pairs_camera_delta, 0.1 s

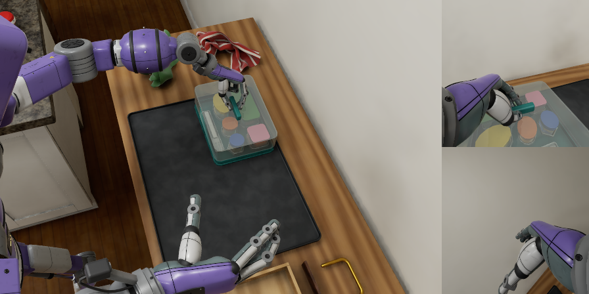R 17 97 552, 37 -70 61, 93 29 -23, 96, tips 15 -12 123, 21 106 124, 4 106 125, -13 107 122. L 42 -125 1166, 15 84 52, -94 28 -18, 9, tips 15 -34 124, 24 -58 125, 7 -58 125, -10 -43 55. Base. Camera 1897, 4 -53 -85

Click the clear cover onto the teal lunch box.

R: position x=+0 y=+0 z=+0 | L: position x=-1 y=+5 z=+8 rotation rx=+0.5 ry=-0.1 rz=+0.1 grip=-9 thumb thumb_x=+1 thumb_y=-17 thumb_z=-6 index index_x=-1 index_y=+7 index_z=-2 middle middle_x=-1 middle_y=+9 middle_z=-4 ring ring_x=+0 ring_y=+0 ring_z=+0
